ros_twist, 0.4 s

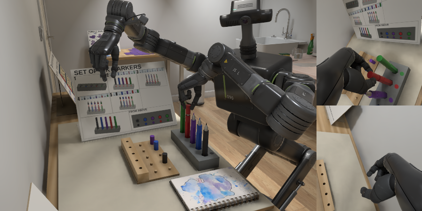R 649 -100 314, 0 0 -100, 89 45 0, 17, tips 15 25 124, 15 69 126, 6 44 74, -10 40 66, -21 39 60. L 387 -6 176, 2 -2 -100, -60 80 -2, 3, tips 15 -35 124, 16 -60 125, 7 -45 63, -10 -43 56, -22 -42 51. Base. Camera 1026 709 536, -54 -77 -35, -81 58 -2

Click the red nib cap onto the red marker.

right_twist: {linear: {x: -0.001, y: 0.000, z: 0.000}, angular: {x: 0.00, y: 0.00, z: 0.00}}
right_gripper: {position: 0.017}
right_thumb: {thumb_x: 0.000, thumb_y: 0.000, thumb_z: 0.000}
right_index: {index_x: 0.000, index_y: 0.000, index_z: 0.000}
right_middle: {middle_x: 0.000, middle_y: 0.000, middle_z: 0.000}
right_ring: {ring_x: 0.000, ring_y: 0.000, ring_z: 0.000}
right_little: {little_x: 0.000, little_y: 0.000, little_z: 0.000}
left_twist: {linear: {x: -0.001, y: 0.000, z: -0.015}, angular: {x: 0.00, y: 0.00, z: 0.00}}
left_gripper: {position: 0.000}
left_thumb: {thumb_x: 0.000, thumb_y: 0.000, thumb_z: 0.000}
left_index: {index_x: 0.000, index_y: 0.000, index_z: 0.000}
left_middle: {middle_x: 0.000, middle_y: 0.000, middle_z: 0.000}
left_ring: {ring_x: 0.000, ring_y: 0.000, ring_z: 0.000}
left_little: {little_x: 0.000, little_y: 0.000, little_z: 0.000}
cmd_vel: {linear: {x: 0.000, y: 0.000}, angular: {z: 0.000}}
